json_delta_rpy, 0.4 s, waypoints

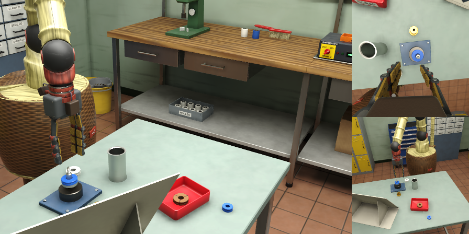R 313 -444 131, 1 -1 -100, -40 -92 1, 58. Camera 789 -1364 704, -17 89 -42, 98 19 2

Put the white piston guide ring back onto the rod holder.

{"arm": {"position": {"x": -33.2, "y": 83.7, "z": -71.1}, "rotation": {"roll": 0.2, "pitch": 0.1, "yaw": 0.1}}}
